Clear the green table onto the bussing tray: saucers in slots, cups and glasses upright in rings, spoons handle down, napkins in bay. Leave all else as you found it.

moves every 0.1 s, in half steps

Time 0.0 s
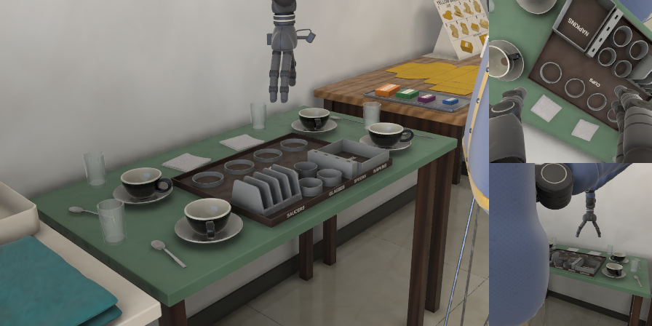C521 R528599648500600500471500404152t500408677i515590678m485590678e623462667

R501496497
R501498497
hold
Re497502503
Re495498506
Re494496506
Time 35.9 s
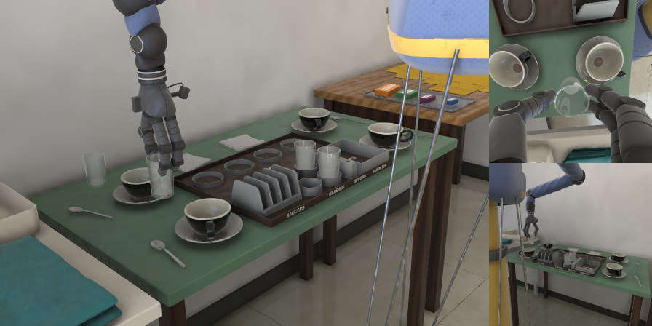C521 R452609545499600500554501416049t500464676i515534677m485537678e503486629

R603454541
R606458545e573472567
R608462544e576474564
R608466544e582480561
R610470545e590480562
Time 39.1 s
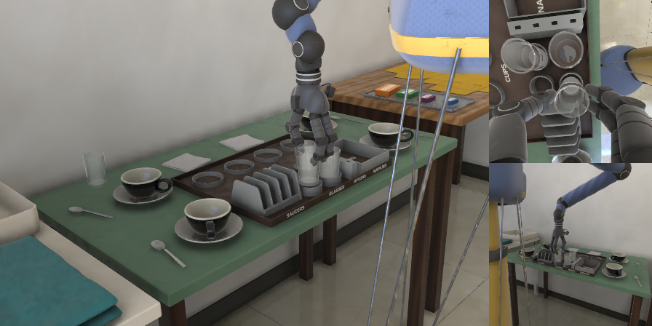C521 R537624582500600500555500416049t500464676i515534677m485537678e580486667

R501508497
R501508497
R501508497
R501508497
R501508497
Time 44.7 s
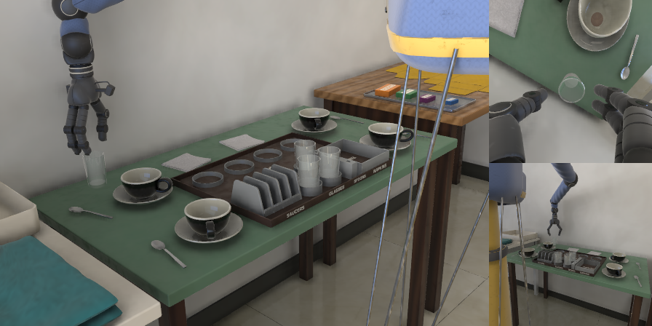C521 R393621613500600500470500405081t500447677i515551678m485551678e493490618

hold
hold
hold
R502518493t500504500i500497500m500496500
R499540490499498498500t500503500m500498500
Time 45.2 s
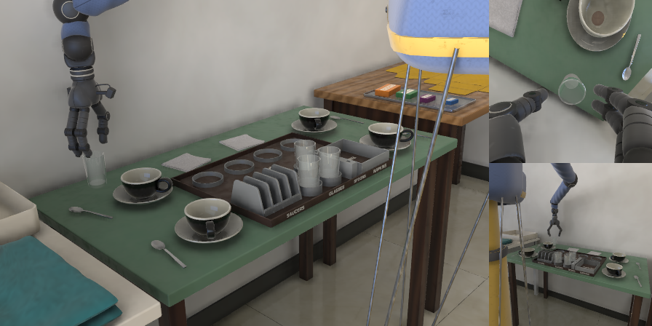C521 R393624613500600500470500404079t500449677i515550678m485550678e493491617

R500550492t500503500m500497500
R501542496t500503500i500497500m500497500
R504524499t500501500i500500501m500499500
Ri500499500m500499500
R504496499
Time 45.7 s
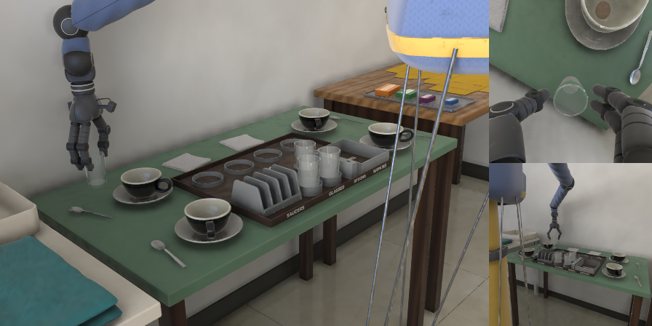C521 R393632613501600500471500404074t500451677i515548678m485548678e491497612

hold
Rt500504500i500496500m500496500
Rt500512500i500488500m500488500
Rt500512500m500488500
Rt500512500i500488500m500488500
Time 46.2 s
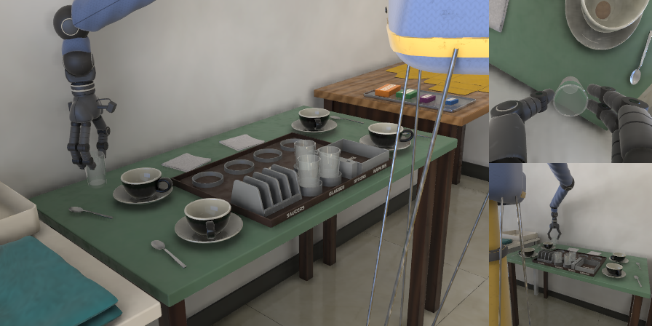C521 R393632613501600500471500404053t500462677i515537678m485538678e491497612

hold
Rt500503499i500499500m500498500
Rt500506498i500498499m500495499
Rt500510497i500495499m500493498
R503494497
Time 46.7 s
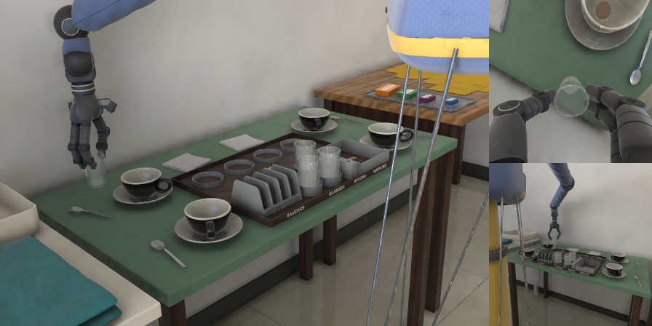C521 R393632613501600500471500404049t500464676i515535678m485536678e491497612

R503482497500498500500t500510498i500493499m500491498
R503470497500492500500
R511466495501472502500m500490498
R522464495501452502500
R542460495500440500500e519458540
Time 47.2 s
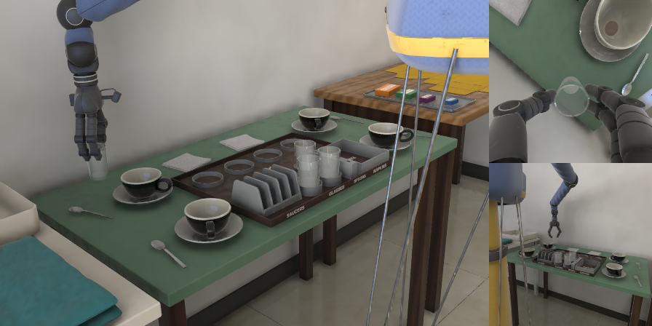C521 R396625612500600500497500400048t500464676i515534678m485536678e494492618

R556456491497434499500e527448548
R572454488497430499500
R584450487500430500500
R596450487500430500500
R603450487497430499500
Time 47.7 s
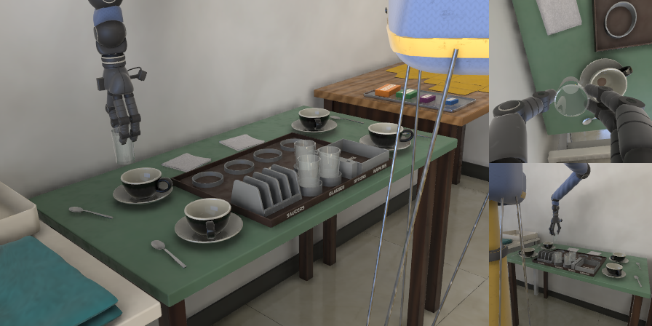C521 R418613610499600500559501419048t500464676i515534678m485536678e508475637

R608452485497430499500e564446558
R612454484499430498500
R616456483499430498500
R618460482499432496500
R620462482497432497500e572464545
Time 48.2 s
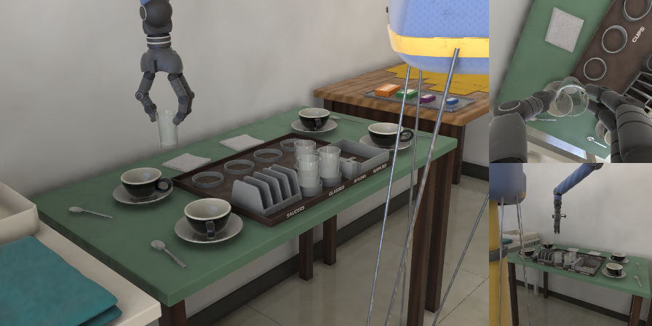C521 R449602605499600500596501471048t500464676i515534678m485536678e528462652

R621466484497432499500
R621470484499432498500
R622476483499432498500
R620482482499430498500e587512536
R618490482499430498500
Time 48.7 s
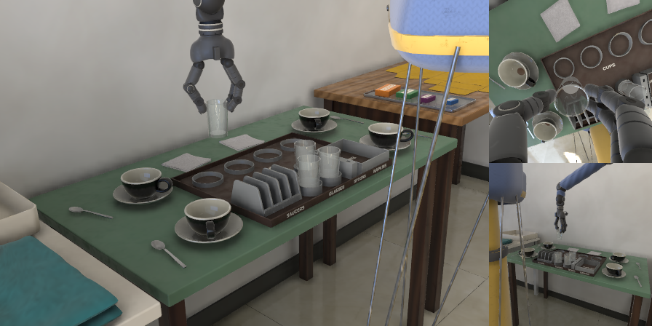C521 R482596601499600499593501536048t500464676i515534678m485536678e551457663

R614498484499430498500
R608506483499430498500
R602516485499432498500
R596526485499432498500e574538515
R588542487499430498500e562542510
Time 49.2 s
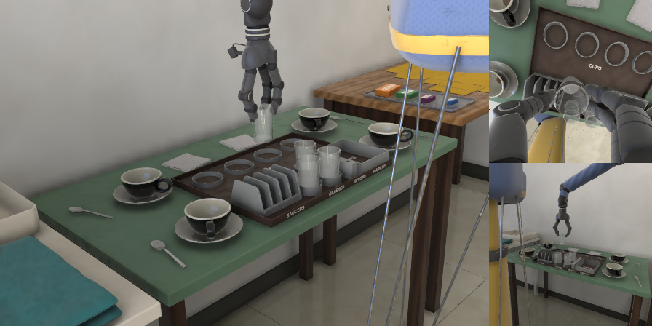C521 R510601598500600499552501586048t500464676i515534678m485536678e571462669

R576556489499432498500
R558572491499432498500
R546584492499436498500
R527574494500452500500
R511554496500468500500e512542498
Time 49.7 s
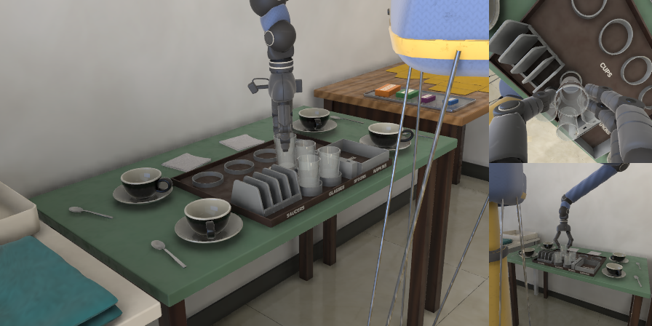C521 R522621596501600500500500600048t500464676i515534678m485536678e574472669

R504526499500484500500e519530500
R504506499e516508504
Re509498503
hold
R501496497501500502500
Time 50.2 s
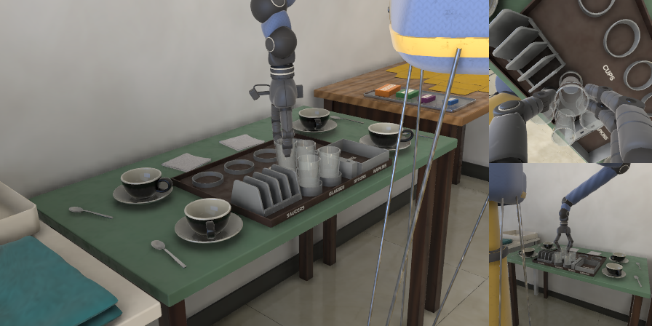C521 R522623596501600500495500600048t500464676i515534678m485536678e576476668

hold
R501498497
R500502494
R500506494
R501508496
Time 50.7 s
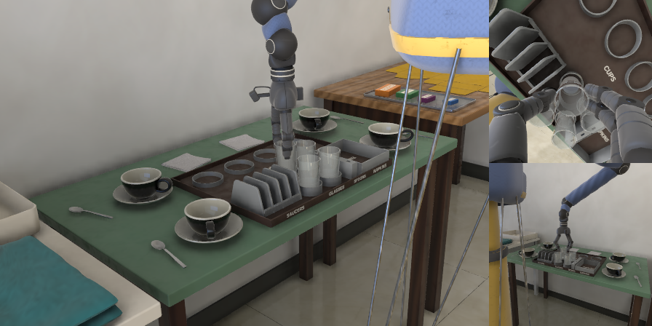C521 R522625596501600500495500600048t500464676i515534678m485536678e575477668

R501508497
R499508498
R499506498
R501506497
R501508497
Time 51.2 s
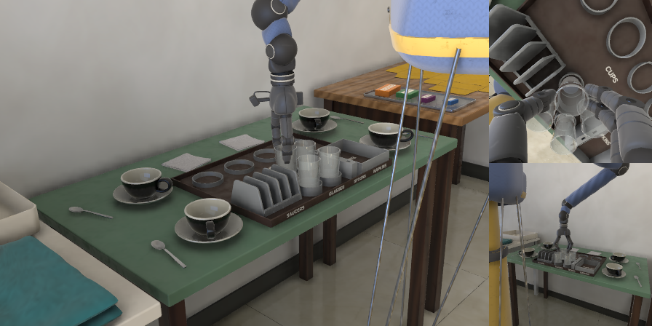C521 R522628596501600500495500600048t500464676i515534678m485536678e574478668

R501508497
R501508497
R501508497
R501508497
R501496497
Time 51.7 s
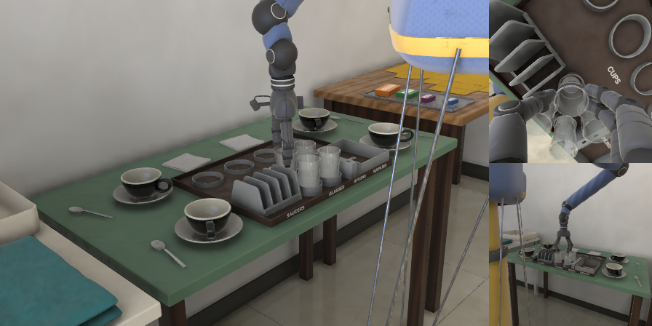C521 R522630596501600500495500600048t500464676i515534678m485536678e574480667

hold
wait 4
Rt500509498m500491498
Rt500504499i500497499m500496499
R501494497t500499500i500501500m500501500
Rt500498500i500502500m500502500
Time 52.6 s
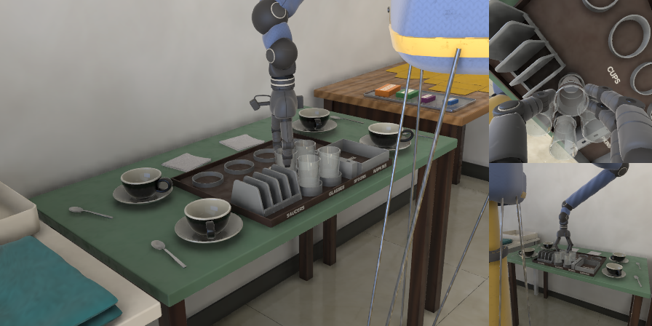C521 R522630596501600500495500600049t500463677i515534678m485537678e574480668

R501490497t500497500i500503500m500503500
R501472497t500497500i500504500m500504500
R504456499t500491500i500509500m500508500
R517452507500504500500t500484500i500516500m500516500
R534456523500508500500t500478500i500523500m500522500
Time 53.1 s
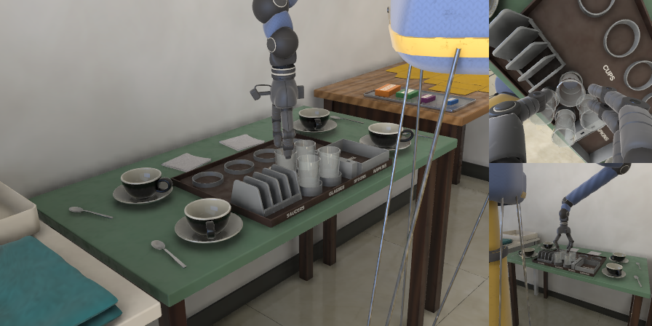C521 R524622597500600500496500600068t500454677i515544678m485545678e579476669

R562466544500514500500t500476500i500527500m500526500
R586480561500520500500t500480500i500522500m500520500
R599490570500524500500t500486500
R600494572500524500500
R600496572502524499500
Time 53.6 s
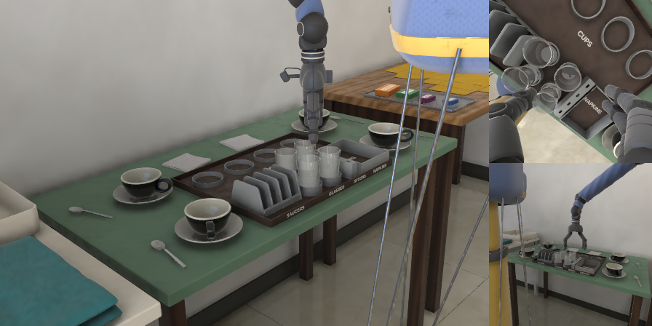C521 R545618613500600499515501599123t500426677i515572678m485572678e615470670

R598498572502524499500
R598500572500524500500
R600504572500524500500e631474462
R599504570502524499500e623482458
R599506570500524500500e610480456
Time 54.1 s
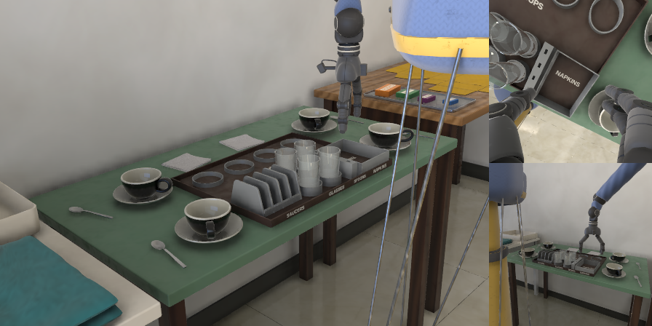C521 R572619634500600500537500593124t500425677i515572678m485572678e652463661

R600510572500524500500e598478457
R600512572502522499500e584482455
R595514569502522499500
R589518565502522499500
R567520548502516499500
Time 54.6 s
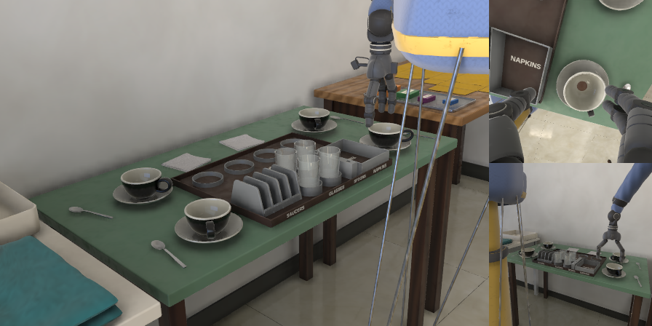C521 R598623653500600499556500583124t500425677i515572678m485572678e673458650

R543520531502510499500e496484501
R519512513m500501500e484486509
R505502503500502500500e488496508
hold
R499496496
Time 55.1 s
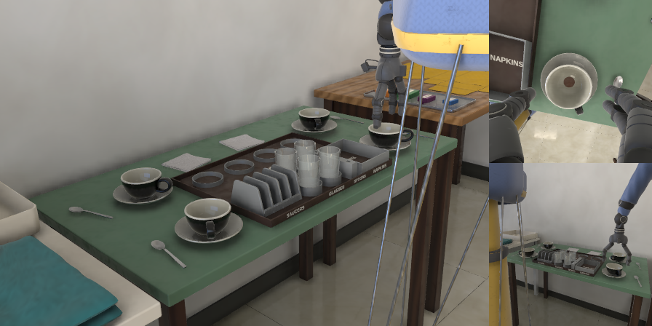C521 R604626658500600499560501580125t500425677i515572678m485573678e673455650

hold
hold
hold
R497496499
hold
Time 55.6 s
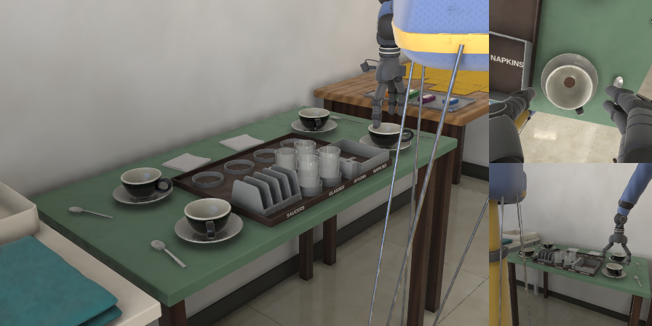C521 R603626658500600499560500580125t500425677i515572678m485573678e673455651

hold
hold
R495520497502500499500t500501500e468502518
R492542496t500505500i500497500m500498500e434506537
R493550498t500504500e426502538
R497544499t500502500i500499500m500499500e435510533
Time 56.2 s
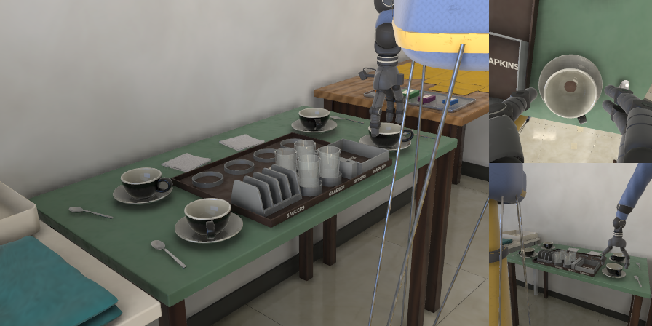C521 R602634657500600500560500580120t500429677i515570678m485572678e662456656

R499524496t500505501i500496501m500496501e464508518
R499504498503500501500t500499500i500499500m500500499e485504507
Rt500503500i500496500m500497500
Rt500499499i500500499m500499499
Rt500502500i500499500m500498500
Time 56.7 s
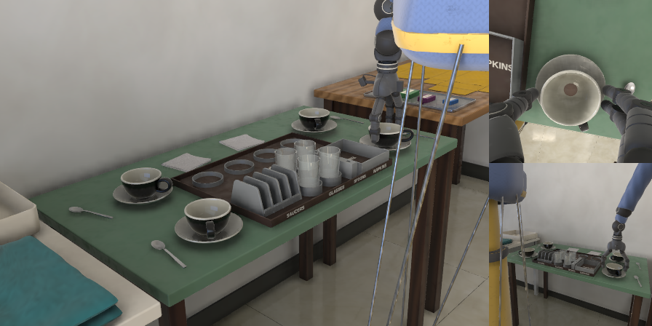C521 R602637657500600501560499580115t500431677i515567678m485569678e658456658

Rt500505500i500494500m500493500
Rt500511500i500488500m500488500
Rm500488500
Rt500508500i500489500m500488500
Rt500505500i500488500m500499500
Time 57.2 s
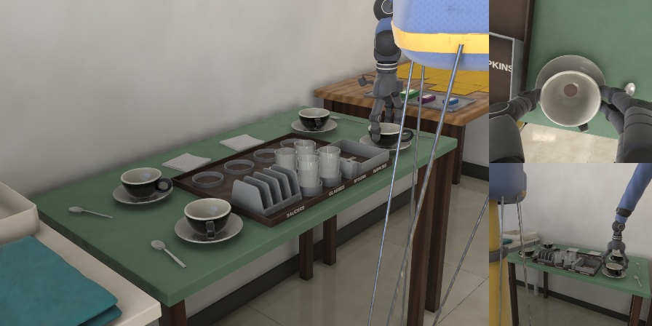C521 R602637657500600501560499580094t500440677i515556678m485558678e658456658

Rt500494500i500499500
Rt500499500i500498500m500497500
Rt500506500i500496500m500492500
Rt500510500i500492500m500490500
R501494497
R501482497t500512500i500488499m500487499e501490497
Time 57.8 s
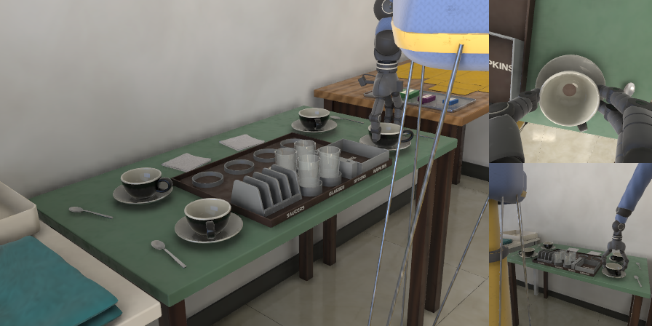C521 R602637657500600501560499580092t500439677i515553678m485555678e658456658

R499468496e507478496
R492456496t500513500e511480495
R479448494e516486491
R445452490
R414462485
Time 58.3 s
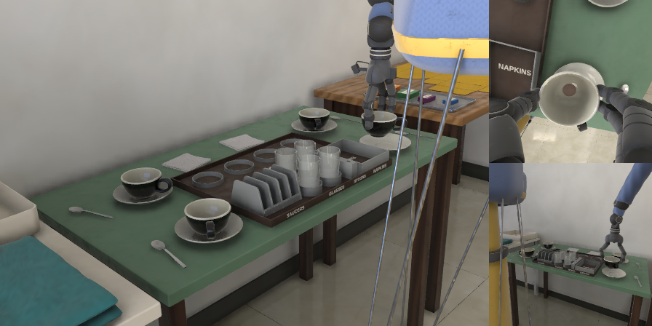C521 R594626656500600501560500580092t500439677i515552678m485555678e661452657

R391470486
R386482483
R384488484
R386490483
R387492480
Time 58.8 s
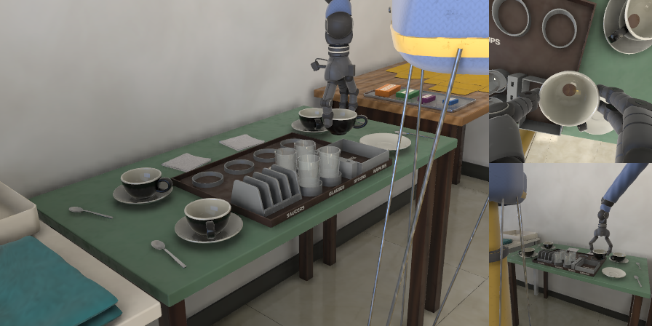C521 R563623652500600501560500580092t500439677i515552678m485555678e644461664

R387496480e407536525
R385500481e401534524
R385504481e397534519
R388508482e398534515
R390512482e399532510
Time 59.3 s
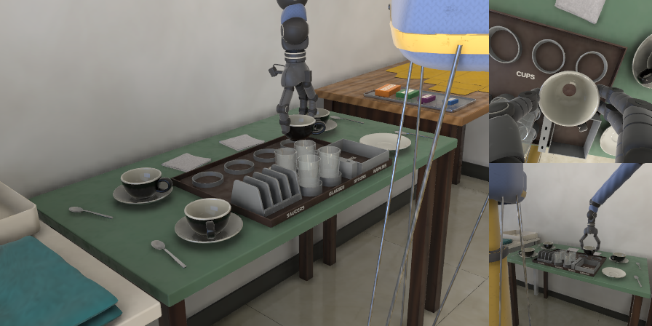C521 R532625648500600500560500580092t500439677i515552678m485555678e617470670

R394518483e397534505
R405526483e404534500
R433528487501500502500e428528497
R462526491
R486512496
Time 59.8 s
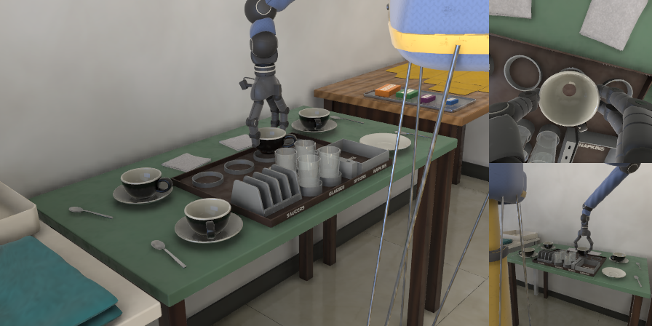C521 R512633645500600500560500580092t500439677i515552678m485555678e595478670

hold
hold
R501496497
hold
hold
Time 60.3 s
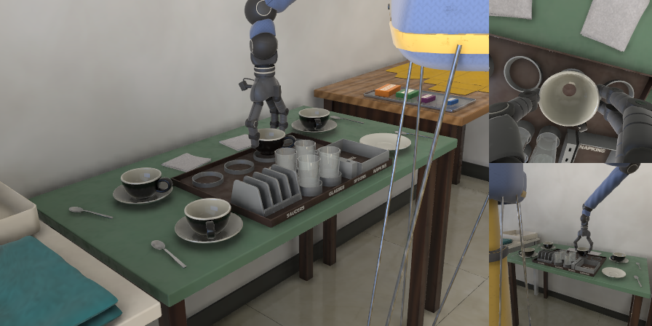C521 R512633645500600500560500580092t500439677i515552678m485555678e594479670

hold
R503494497
hold
hold
hold
R500498500
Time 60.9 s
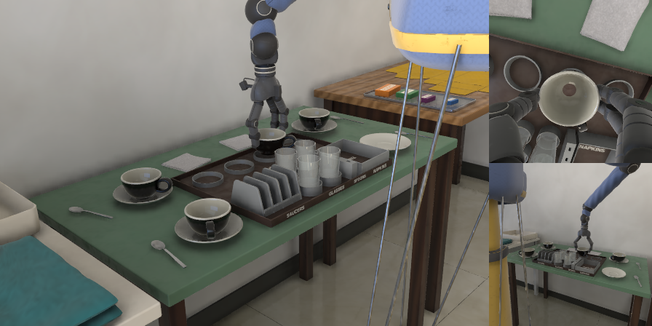C521 R513633645499600500560500580092t500439677i515552678m485555678e595479670

R499500504
R499502504
R499502504
R499504503
R500506500
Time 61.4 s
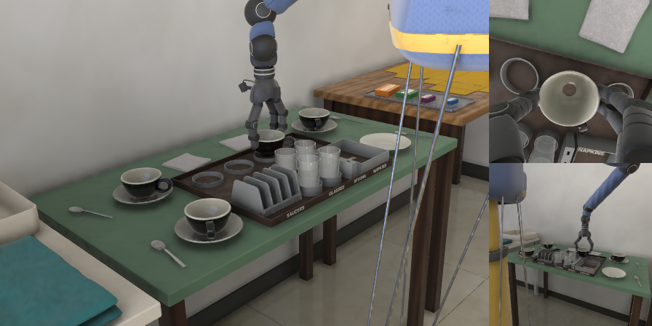C521 R512635647500600500560500580092t500439677i515552678m485555678e594479670

R501506497
R501506497
R501506497
R501506497
R501506497
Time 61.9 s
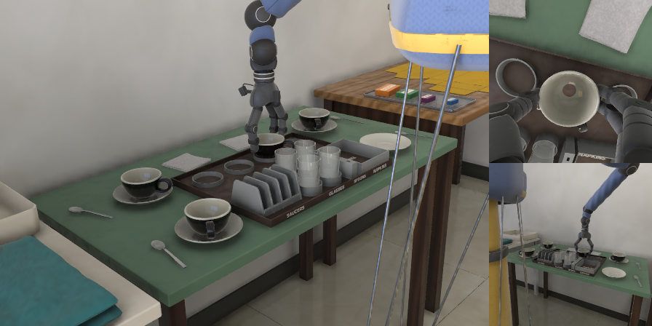C521 R512638647499600500560500580092t500439677i515552678m485554678e592481669

R503494497
hold
hold
hold
hold
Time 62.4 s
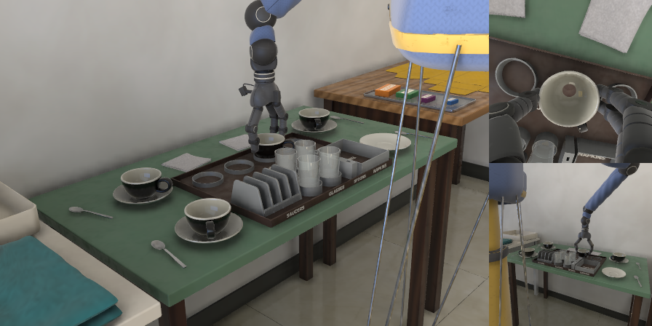C521 R512638647500600500560500580091t500439677i515552678m485554678e593481669

hold
Rt500507500i500494500m500494500
R501494497t500501500i500499500m500499500
R501492497t500499500i500501500m500501500
R501488497t500497500i500503500m500503500
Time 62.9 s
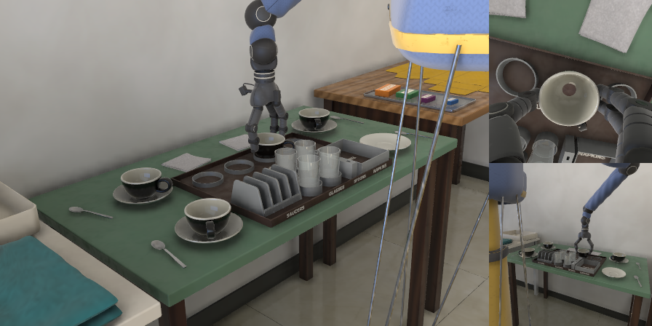C521 R512637647499600500560500580095t500437677i515554678m485556678e593480669

R501472497t500497500i500504500m500504500
R502456499500502500500t500494500i500511500m500508500
R515450514500512500500t500486500i500520500m500516500
R532452534499526498500i500516500m500514500
R549460562500542500500t500494500m500509500
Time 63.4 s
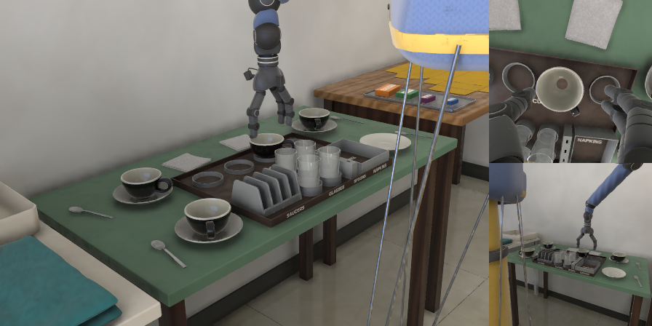C521 R516626652500600500570500571126t500423677i515572679m485572678e601476670

R563470583500556500500
R572480591498562501500t500502500
R570484591500564500500
R573488593500564500500
R573490593500564500500
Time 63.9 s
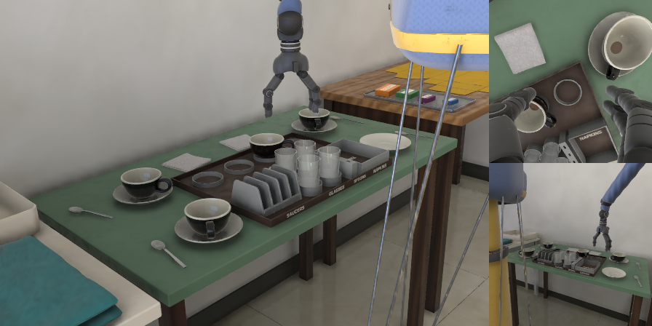C521 R536623678499600499598501520125t500425677i515573678m485573678e620469669

R571492593502564499500
R573498593502564499500
R570504589500562500500
R566508584500558500500
R549514562502544499500
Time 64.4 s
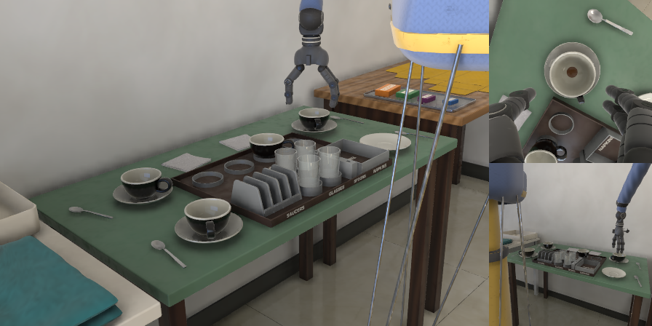C521 R554624703499600499593500463125t500425677i515573678m485573678e630466668

R533516538502528499500
R513510515502512499500
R503500501
hold
hold
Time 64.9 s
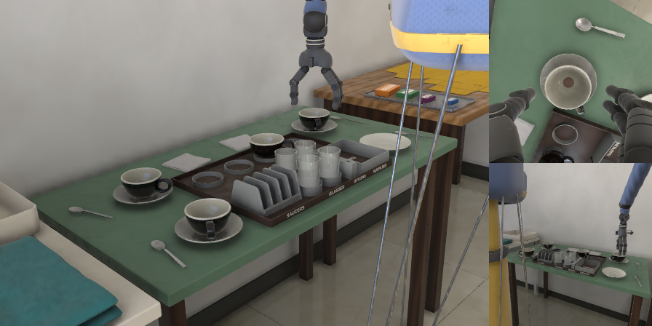C521 R556627706500600500589500455125t500425677i515573678m485573678e629467668

hold
hold
R497520503t500504500i500496500m500496500
R494540506
R495548504t500500499i500501500m500501500e450526509
R498542501t500503500i500498500m500498500
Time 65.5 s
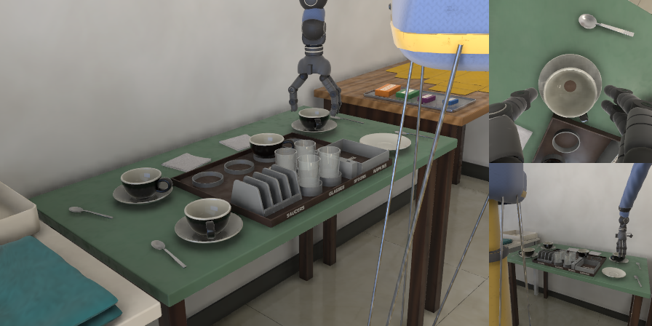C521 R556634707500600499589499455120t500428677i515571678m485570678e624470669

R499524498t500501500m500499500
R505506496t500503501i500497500m500497500
R503496497t500501500m500499500
Rt500503500i500498500m500497500
Ri500497500m500496500
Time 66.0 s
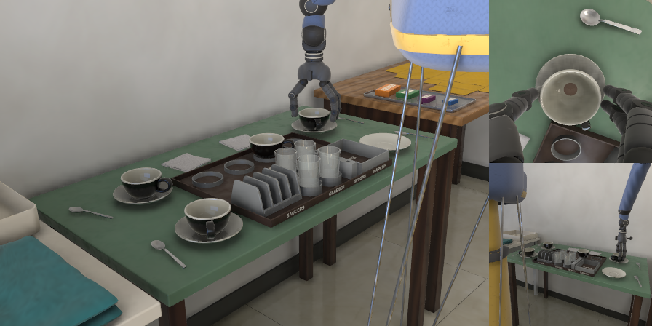C521 R555638707500600500589500455115t500431677i515569678m485569678e622471669

Rt500510500i500489500m500488500
Rt500510500i500489500m500488500
Ri500489500m500488500
Rt500505500i500489500m500496500
Rt500492500i500488500m500502500
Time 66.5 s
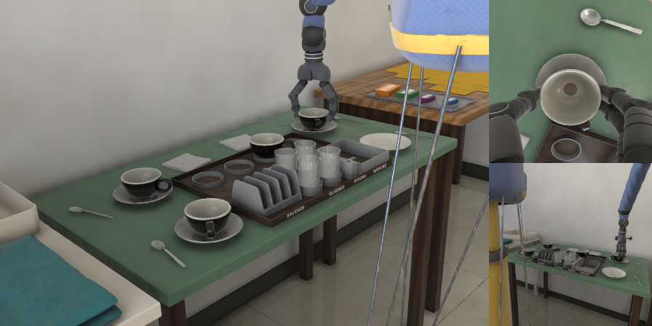C521 R555638707500600500589500455094t500440677i515556678m485558678e621471669

Rt500496500i500499500m500498500
Rt500504500i500498500m500494500
Rt500511501i500495500m500490500
Rt500512501i500493500m500491500
R501494497t500513500i500488499m500488499
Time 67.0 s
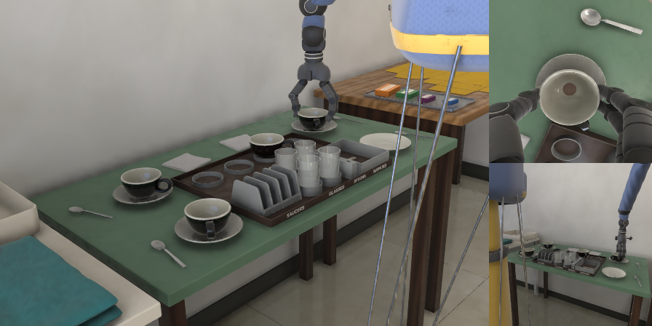C521 R555638707500600500589500455093t500439677i515554678m485555678e621471669

R501480497m500487499
R500462494
R493448483500496500500
R485444465500492500500
R469452432500486500500
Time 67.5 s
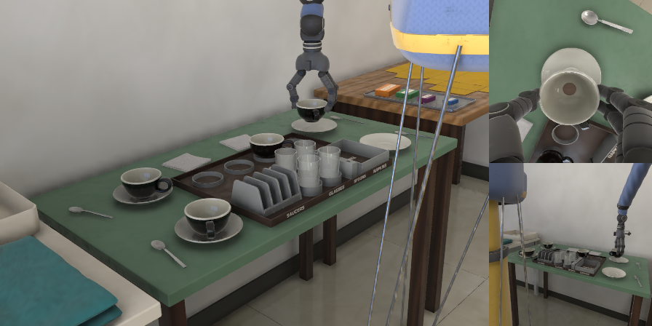C521 R553627702500600500591500459092t500439677i515553678m485555678e627468668

R451464404500478500500
R443482390499474498500
R442496386499474498500
R445512389500474500500
R450524398500476500500
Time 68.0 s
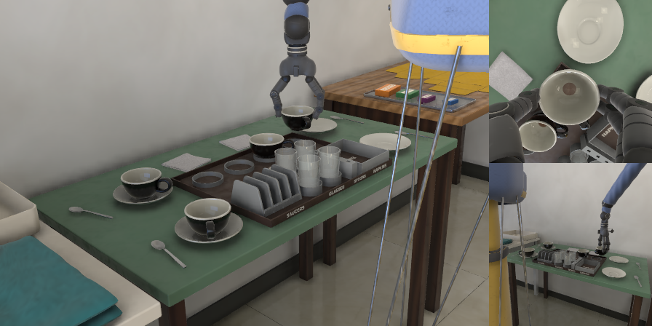C521 R538627673500600501598500482092t500439677i515553678m485555678e622469669

R465534429498484501500
R481536460498490501500
R495520483
R500504494
hold
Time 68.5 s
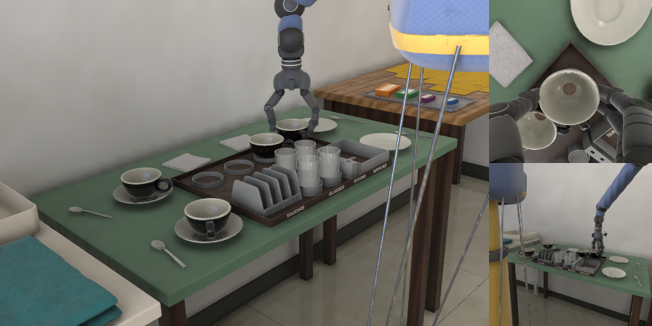C521 R534633666500600500599500488092t500439677i515553678m485555678e615474670

hold
hold
hold
R502496499
R506500500
R508502500e492500500
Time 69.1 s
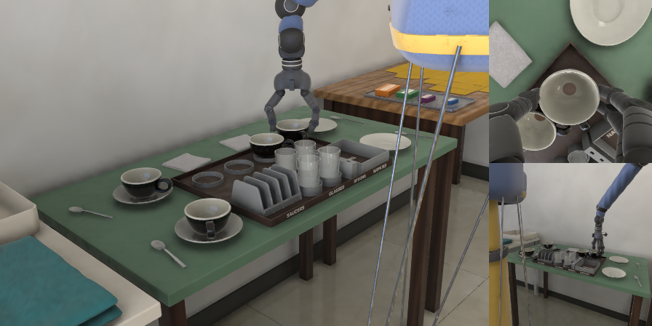C521 R534634666500600500599500488092t500439677i515553678m485555678e615474670

R506504498
R501504497
R501506497
R501506497
R501508497
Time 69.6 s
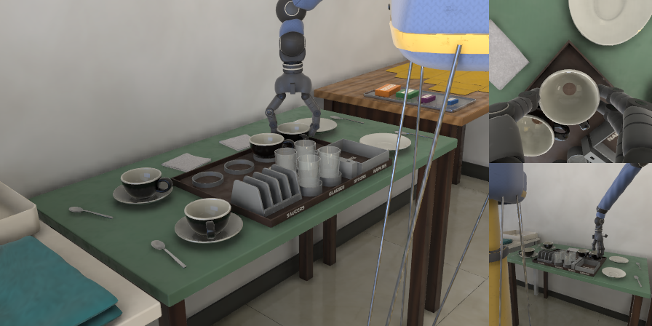C521 R535637666500600500599500488092t500439677i515553678m485555678e613474670

R501506497
R501506497
R501494497
hold
R501496497
